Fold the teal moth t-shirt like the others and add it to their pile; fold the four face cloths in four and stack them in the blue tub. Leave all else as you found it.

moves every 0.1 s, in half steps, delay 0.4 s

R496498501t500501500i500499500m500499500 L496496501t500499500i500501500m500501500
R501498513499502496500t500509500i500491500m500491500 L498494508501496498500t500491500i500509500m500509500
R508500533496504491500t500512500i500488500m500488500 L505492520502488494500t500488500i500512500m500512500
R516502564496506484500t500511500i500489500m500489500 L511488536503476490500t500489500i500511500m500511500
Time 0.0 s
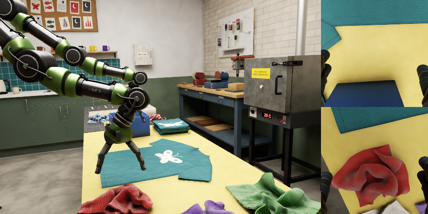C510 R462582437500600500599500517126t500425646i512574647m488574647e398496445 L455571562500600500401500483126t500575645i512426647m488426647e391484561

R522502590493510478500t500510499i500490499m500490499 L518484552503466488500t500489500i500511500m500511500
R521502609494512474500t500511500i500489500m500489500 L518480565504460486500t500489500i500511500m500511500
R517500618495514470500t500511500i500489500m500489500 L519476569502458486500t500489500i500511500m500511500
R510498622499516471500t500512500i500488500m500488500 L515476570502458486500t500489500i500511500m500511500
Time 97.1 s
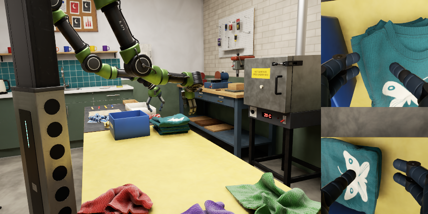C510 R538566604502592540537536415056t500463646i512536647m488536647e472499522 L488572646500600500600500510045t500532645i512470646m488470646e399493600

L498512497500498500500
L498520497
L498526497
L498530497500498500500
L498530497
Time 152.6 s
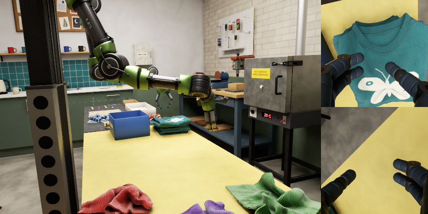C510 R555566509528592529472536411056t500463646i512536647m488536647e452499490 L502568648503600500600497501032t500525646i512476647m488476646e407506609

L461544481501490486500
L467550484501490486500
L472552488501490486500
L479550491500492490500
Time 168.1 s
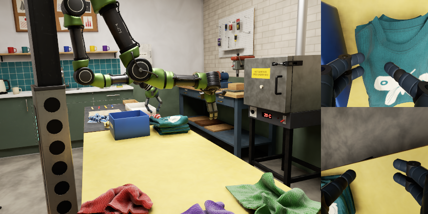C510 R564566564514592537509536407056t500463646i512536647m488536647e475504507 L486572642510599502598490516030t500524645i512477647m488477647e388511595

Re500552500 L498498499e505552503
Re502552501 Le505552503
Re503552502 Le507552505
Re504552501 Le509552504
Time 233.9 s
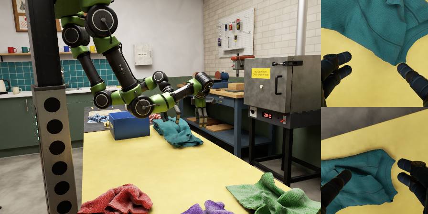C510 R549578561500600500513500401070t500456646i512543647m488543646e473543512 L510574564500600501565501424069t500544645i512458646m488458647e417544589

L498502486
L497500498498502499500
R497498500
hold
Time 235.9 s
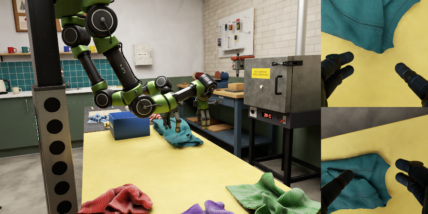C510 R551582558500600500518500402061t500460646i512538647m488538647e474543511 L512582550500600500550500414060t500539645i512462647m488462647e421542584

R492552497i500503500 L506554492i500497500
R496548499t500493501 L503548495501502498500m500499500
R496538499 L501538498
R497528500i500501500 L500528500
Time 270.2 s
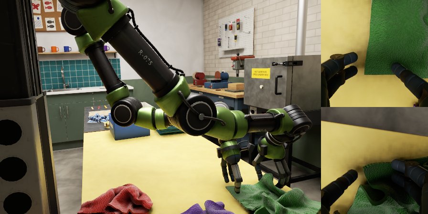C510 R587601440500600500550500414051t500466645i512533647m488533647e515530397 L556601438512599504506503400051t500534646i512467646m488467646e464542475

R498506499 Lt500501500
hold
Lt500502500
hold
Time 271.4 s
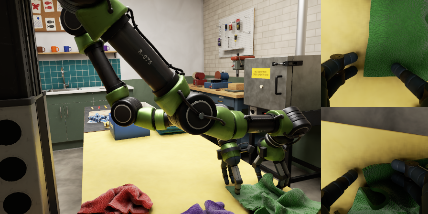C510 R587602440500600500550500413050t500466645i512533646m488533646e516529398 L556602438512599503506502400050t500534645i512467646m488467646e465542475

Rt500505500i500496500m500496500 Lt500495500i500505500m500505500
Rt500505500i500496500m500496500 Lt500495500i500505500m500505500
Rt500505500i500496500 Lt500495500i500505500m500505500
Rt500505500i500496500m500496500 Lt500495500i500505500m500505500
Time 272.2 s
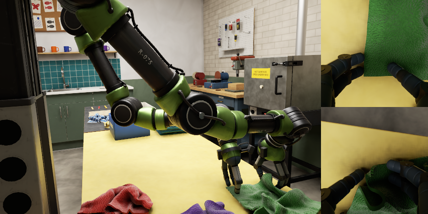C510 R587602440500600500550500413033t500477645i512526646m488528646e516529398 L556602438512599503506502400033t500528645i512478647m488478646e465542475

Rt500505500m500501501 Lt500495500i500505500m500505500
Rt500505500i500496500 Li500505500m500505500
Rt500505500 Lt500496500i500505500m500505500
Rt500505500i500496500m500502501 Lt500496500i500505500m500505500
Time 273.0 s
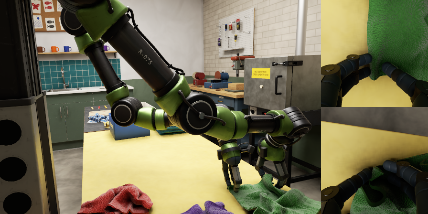C510 R587602440500600500550500413018t500489645i512521646m488527646e516529398 L556602438512599503506502400013t500519645i512489647m488489647e465542475

Rt500506499 Lt500501500i500505500m500506499
Rt500509495i500492498m500493499 Lt500498499i500501499m500503499
Rt500518489i500484495m500484496 Lt500488495i500507496m500509495
Rt500523484i500478492m500478493 Lt500478490i500514492m500516491
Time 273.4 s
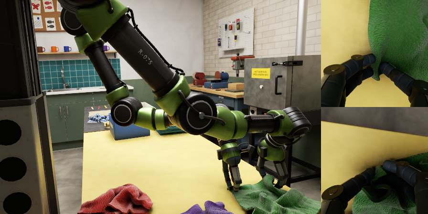C510 R587602440500600500550500413014t500494646i512521646m488528646e516529398 L556602438512599503506502400006t500516646i512495647m488493647e465542475

Rt500518488m500482494 Lt500472486i500519489m500521488
Rm500485495 Lt500474487i500518490m500520489
Rt500513492i500488496
Rm500485496
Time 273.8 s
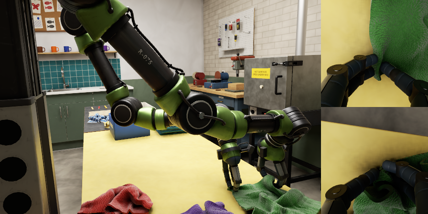C510 R587602440500600500550500414003t500501642i512518645m488524645e516529398 L556602438512599503506502400004t500517645i512497646m488495647e465542475

hold
Rt500514491i500488495
hold
hold
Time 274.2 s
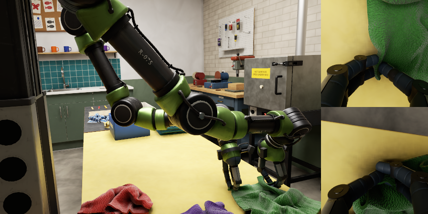C510 R587603440500600500550500414000t500506640i512510644m488520644e516529398 L556602438512599503506503400000t500514644i512498645m488496646e465542475

R497490503501506498500 L493492506
R497474507501514496500 L490478509503502499500
R497456512502522494500m500484495 L482460512
R498442514502526494500t500514491 L479444515501504496500
R496436516505528493500i500488495 L472436521501506496500
R493436517505528493500t500514491 L468436526501508496500
R491440516506530491500m500485495 L465440529503508497500
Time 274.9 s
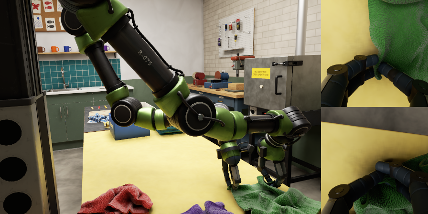C510 R587601440501600500548500412000t500506640i512510644m488520645e514530397 L556601439512599504505503400000t500514644i512498645m488497646e464542475

R491442516506530491500 L462442530503508497500
R491444516506528491500i500487495 L462444530503508497500
R491444516507528492500t500514491 L461444532503508497500
R489444517507526492500 L461444532503508499500
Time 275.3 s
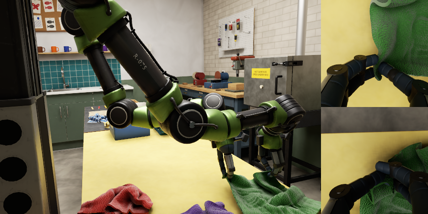C510 R587590443505600502531501405000t500507640i512510644m488518645e507535396 L551590442515599504502504400000t500514644i512498645m488497646e458545477

R491444518506526491500i500487494 L461444532503508499500
R491444518506526491500m500484494 L459446531503510497500
R491444516506528491500 L461446532503510497500
R491448516506526491500 L465450529503508497500
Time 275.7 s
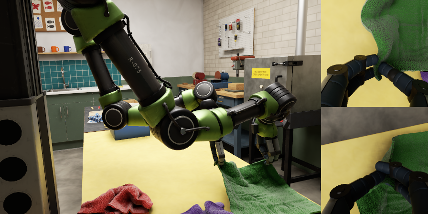C510 R586582445510599504517502401000t500508640i512510644m488518645e503538395 L546582447517598505498506400000t500514644i512498645m488497646e454546479

R492454514505522493500 L468454526503506499500
R494464510504516495500 L475464520503506499500
R495472507503512497500 L481472514
L488484508
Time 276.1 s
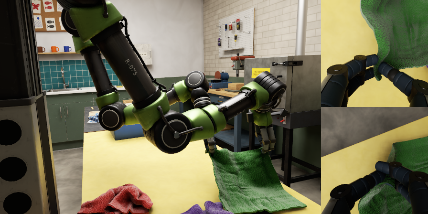C510 R585572448515599506501506400000t500508640i512510644m488518645e499540395 L540572452519598506493507401000t500514644i512498646m488497646e451547480

R497492501501504498500
hold
R497498501
hold
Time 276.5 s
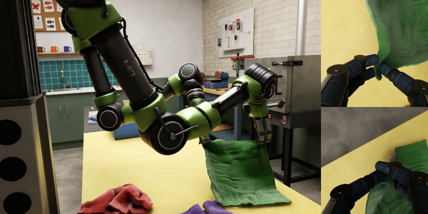C510 R584566450519598506490508401000t500508640i512510644m488518645e497541396 L535566456520598506489508401000t500514644i512498646m488497646e449547481

hold
hold
hold
hold
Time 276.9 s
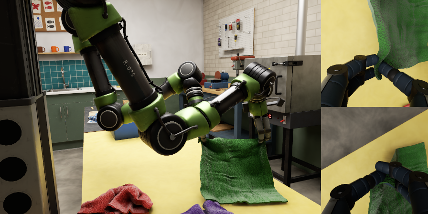C510 R584565451520598506489509401000t500508640i512510644m488518645e497541396 L535565457520598506489509401000t500514644i512498646m488497646e449548481

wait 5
R498496499 L498496499
R498486499e502486501 L498486499e502488501
R498472499e502474501 L498474499e502474501
R498458499e502458501 L497458501e500458500
R498446499e502450501 L497446501e502450501
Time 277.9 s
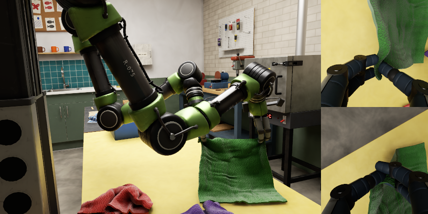C510 R584565451520598506489509401000t500508640i512510644m488518645e497541396 L535565457520598506489509401000t500514644i512498646m488497646e449548481

R497434501e506444502 L497434501e506446500
R497436501e506444502 L498436499e506446500
R497442501e504446501 L498442499e504446500
R498446499e502446501 L498446499e502446501
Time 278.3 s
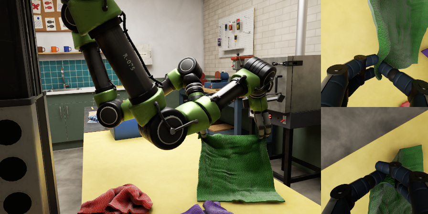C510 R584560451520598506489509401000t500508640i512510644m488518645e497537396 L535560457520598506489509401000t500514644i512498646m488497646e449544481

R498446499e502446501 L498446499e502446501
R498444499e502446501 L498446499e502446501
R498444499e502446501 L498444499e502446501
R498444499e502446501 L497444501e502446501
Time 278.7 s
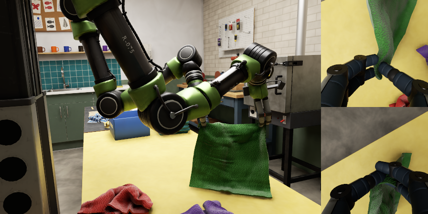C510 R584550451520598506489509401000t500508640i512510644m488518645e497528396 L535550457520598506489509401000t500514644i512498646m488497646e450535481

R498444499e502446501 L497444501e502446501
R497446501e502446501 L497448501e500446500
R497448501e502446501 L498450499e500446500
R497448501e502446501 L498450499e500446500
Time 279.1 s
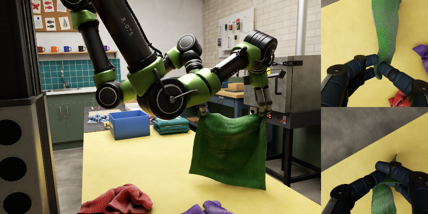C510 R584541451520598506489509401000t500508640i512510644m488518645e497519396 L535541457520598506489509401000t500514644i512498646m488497646e450526481

R496446499e502446501 L498446499e502446501
R496444499e502446501 L498444499e502446501
R498448499e502446501 L498446499e500446500
R498456499e500446500 L498456499e496448500
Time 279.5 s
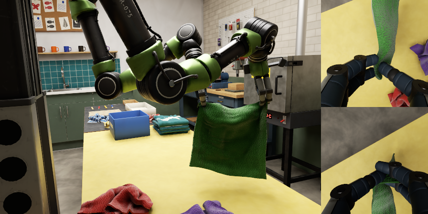C510 R584531451520598506489509401000t500508640i512510644m488518645e497508396 L535531457520598506489509401000t500514644i512498646m488497646e450515481

R498470499e498460499 L496470500e496460500
hold
hold
L498498499
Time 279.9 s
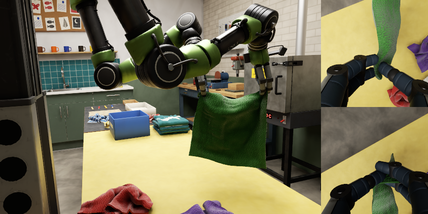C510 R584523451520598506489509401000t500508640i512510644m488518645e497501396 L535523457520598506489509401000t500514644i512498646m488497646e450508481

hold
hold
hold
hold
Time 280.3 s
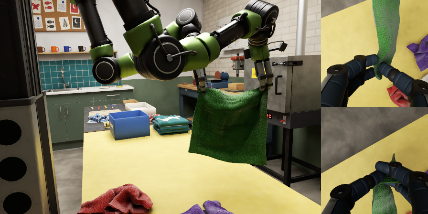C510 R584520451520598506489509401000t500508640i512510644m488518645e497496396 L534520457520598506489509401000t500514644i512498646m488497646e449503481

hold
B500503501
B499510504
B499520507
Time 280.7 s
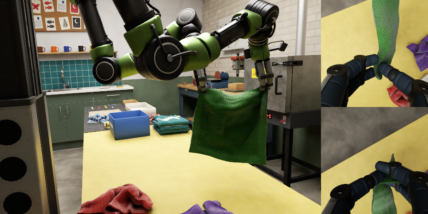C510 R584520451520598506489509401000t500508640i512510644m488518645e497496396 L535520457520598506489509401000t500514644i512498646m488497646e449503481

B498530510
B497540513
B496548517
B496555519
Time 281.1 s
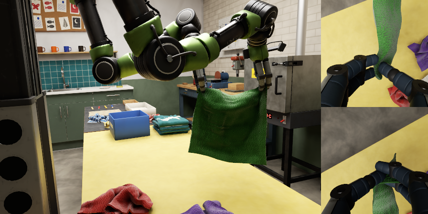C510 R584520453520598507489509401000t500508640i512510644m488518645e496496398 L534520459519598507490509401000t500514644i512498646m488497646e448503483

B495559521
B495563522
B494565523
B494566523
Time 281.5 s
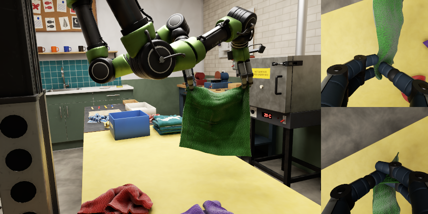C510 R574520482520598508495509401000t500508640i512510644m488518645e490496422 L524520485519598508495509401000t500514644i512498646m488497646e436503504

B494565523
B495562523
B496558521
L499498497 B496553519
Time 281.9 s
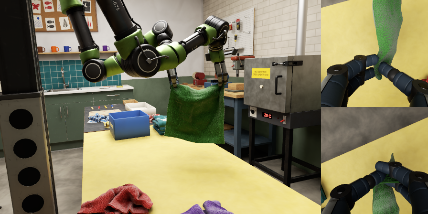C510 R559520517519598509501509400000t500508640i512510644m488518645e479496451 L509520516519598509501509400000t500514644i512498646m488497646e421503530

B496546516
B497537513
B498528510
B499519507
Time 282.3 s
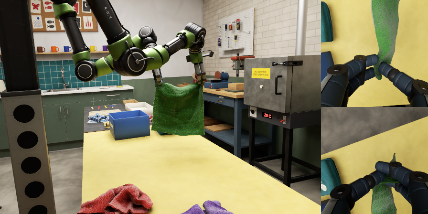C510 R545520546519598510507508401000t500508640i512510644m488518645e470496472 L495520543518598510507508401000t500514644i512498646m488497646e408503548

B499509503
hold
hold
hold
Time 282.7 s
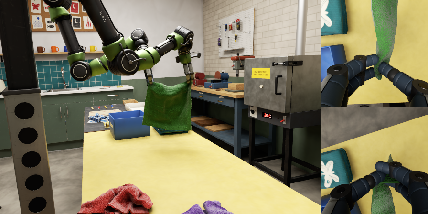C510 R535520564518598510510508401000t500508640i512510644m488518645e462496490 L485520559518598510510508401000t500514644i512498646m488497646e397503563

hold
hold
hold
hold
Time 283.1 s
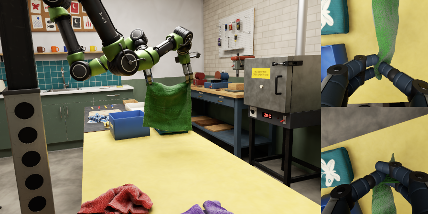C510 R535520564518598511510509401000t500508640i512510644m488518645e461496492 L485520559518598511511509401000t500514644i512498646m488497646e396503565

hold
hold
hold
hold
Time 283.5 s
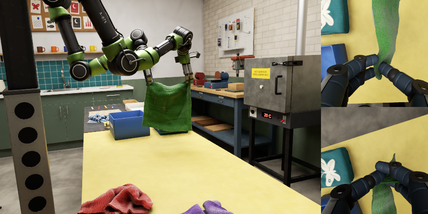C510 R534520565518598511511509401000t500508640i512510644m488518645e461496492 L484520560518598510511509401000t500514644i512498646m488497646e396503565

hold
hold
hold
hold
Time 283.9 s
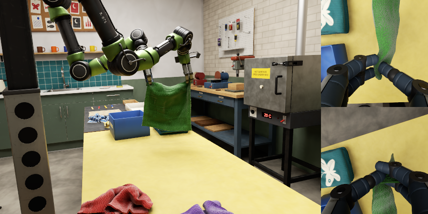C510 R534520564518598511511509401000t500508640i512510644m488518645e461496492 L485520560518598511511509401000t500514644i512498646m488497646e395503565

hold
hold
hold
hold
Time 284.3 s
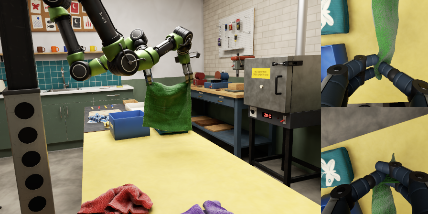C510 R534520565518598511511509401000t500508640i512510644m488518645e461496492 L484520560518598511511509401000t500514644i512498646m488497646e395503565

hold
hold
R485502494500502500500 L482502498500502500500
R471508490499504497500 L467508495499504497500
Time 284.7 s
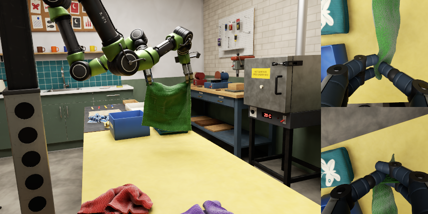C510 R534520565518598511511509401000t500508640i512510644m488518645e461496492 L484520560518598511511509401000t500514644i512498646m488497646e395503565

R450514480499506497500 L445514492499506497500
R439516475499508497500 L430518489499508497500
R430520471499508497500 L421520487499508497500
R427522472499508497500 L419522488499510497500
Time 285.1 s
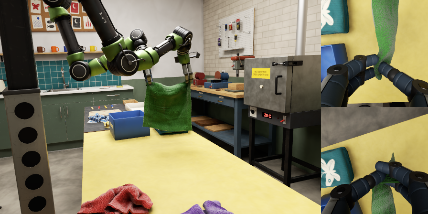C510 R534521564518598510510509401000t500508640i512510644m488518645e461496492 L483520560518598510510509401000t500514644i512498646m488497646e395503565

R428522470499508497500 L419524488499510497500
R430524471499510497500 L420524486499510497500
R430526471499510497500 L421526487499510497500
R431528470499510497500 L423528486499510497500
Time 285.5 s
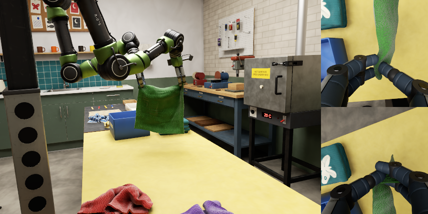C510 R524524560520597509506508401000t500508640i512510644m488518645e452500487 L472524558520597509506508401000t500514644i512498646m488497646e384505564

R431532467500510500500 L427532486500510500500t500476488
R434536465502510501500 L430538486502510501500
R439542461502510501500 L440542481502510501500
R450544456501510503500 L448546474501510503500
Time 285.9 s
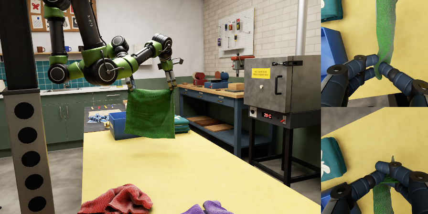C510 R510529555523597508500508400000t500508640i512510644m488518645e438504477 L458529555523597508500508400000t500514644i512498646m488497646e365505562

R463548448499506504500 L465548459499506504500
R479548439498502506500 L479548446500504507500
R489548434500500507500 L488548436499502509500
R493548432500500507500 L493546432499500509500
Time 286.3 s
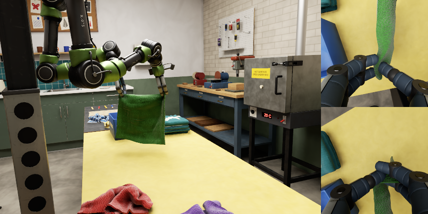C510 R501534549523597507495509401000t500508640i512510644m488518645e431505470 L448535553523597507494508401000t500514644i512498646m488497646e355503562

R493546432502500508500 L494546431500500507500
R493546429 L493546432502500504500
R493544429504500505500 L491546431502500504500
R493544429502500504500 L491544431502498504500
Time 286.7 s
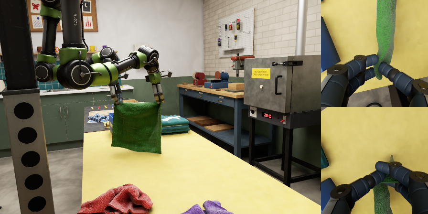C510 R497543540519598506493508401000t500508640i512510644m488518645e423505462 L444543544519598506492508401000t500514644i512498646m488497646e350502565

R493546432504500505500 L491544431502498504500
R493548432 L493546432502500504500
R494550435502500504500 L493550432502500504500
R494550435502498504500 L495550433502500504500
